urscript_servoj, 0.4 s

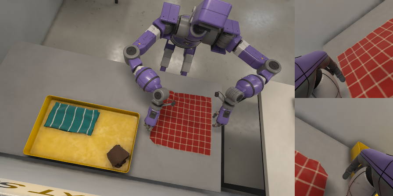R joints 119 34 -82 85 47 -74 65, 693 -147 873, 11 -2 -99, 98 -17 11, 28, tips 15 17 124, 15 77 125, 6 44 75, -10 40 66. L joints 135 60 -99 110 63 -65 59, 581 235 877, 0 0 -100, -100 -2 0, 25, tips 15 -20 124, 15 -75 125, 7 -44 75, -10 -40 66. Torso joints 290. Base. Camera 939 -240 1882, -38 4 -93, -20 97 12
servoj([2.0849, 0.5964, -1.4290, 1.4882, 0.8137, -1.2898, 1.1297]) # right
rq_move(181) # right
set_thumb([0.015, 0.017, 0.124]) # right
set_index([0.015, 0.077, 0.125]) # right
set_middle([0.006, 0.044, 0.075]) # right
set_ring([-0.010, 0.040, 0.066]) # right
servoj([2.3498, 1.0497, -1.7340, 1.9249, 1.1057, -1.1431, 1.0232]) # left
rq_move(190) # left
set_thumb([0.015, -0.020, 0.124]) # left
set_index([0.015, -0.075, 0.125]) # left
set_middle([0.007, -0.044, 0.075]) # left
set_ring([-0.010, -0.040, 0.066]) # left
set_torso([0.290])
set_base([0.000, 0.000, 0.0000])

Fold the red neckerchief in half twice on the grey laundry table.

servoj([2.0710, 0.5580, -1.4274, 1.4129, 0.8559, -1.2404, 1.0411]) # right
rq_move(194) # right
set_thumb([0.015, 0.020, 0.124]) # right
set_index([0.015, 0.074, 0.125]) # right
set_middle([0.006, 0.044, 0.074]) # right
servoj([2.3501, 1.0503, -1.7339, 1.9251, 1.1063, -1.1427, 1.0217]) # left
set_thumb([0.015, -0.019, 0.125]) # left
set_index([0.015, -0.074, 0.125]) # left
set_base([0.000, 0.000, -0.0001])
